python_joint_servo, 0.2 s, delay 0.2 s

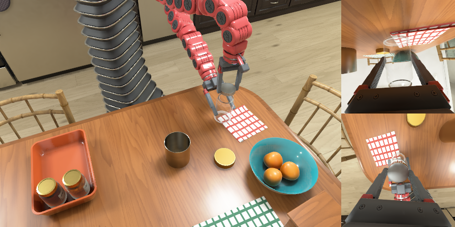R joints -30 27 33 6 8 -36 -156, 639 -340 936, 1 0 -100, -83 -56 0, 59. L joints -16 14 -17 8 -28 -6 3, 641 -343 821, 63 -61 -48, 69 72 0, 71. Torso joints 686. Camera 753 -1083 1588, -30 61 -73, 92 40 -4
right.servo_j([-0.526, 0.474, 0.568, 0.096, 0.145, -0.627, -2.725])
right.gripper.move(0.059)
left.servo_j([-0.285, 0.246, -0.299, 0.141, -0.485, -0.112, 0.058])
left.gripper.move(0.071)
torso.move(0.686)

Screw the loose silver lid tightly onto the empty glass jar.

right.servo_j([-0.530, 0.470, 0.569, 0.086, 0.156, -0.611, -2.726])
right.gripper.move(0.050)
left.servo_j([-0.283, 0.245, -0.300, 0.142, -0.485, -0.113, 0.055])
left.gripper.move(0.061)
